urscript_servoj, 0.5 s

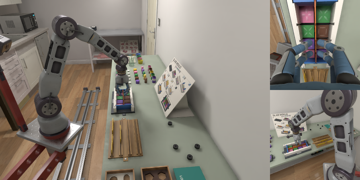R joints 36 19 114 0 47 28, 699 -279 85, -1 0 -100, 45 -89 0, 12, tips 19 -14 147, 18 14 147, -18 14 146, -18 -14 146. Torso joints 296. Base. Camera -228 -739 708, 80 32 -50, 36 -93 -1
servoj([0.6237, 0.3306, 1.9941, -0.0086, 0.8198, 0.4851])
rq_move(231)
set_thumb([0.019, -0.014, 0.147])
set_index([0.018, 0.014, 0.147])
set_middle([-0.018, 0.014, 0.146])
set_ring([-0.018, -0.014, 0.146])
set_torso([0.296])
set_base([0.000, 0.000, 0.0000])

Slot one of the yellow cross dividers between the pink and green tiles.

servoj([0.8325, 0.1306, 2.1436, -0.0068, 0.8684, 0.2839])
rq_move(230)
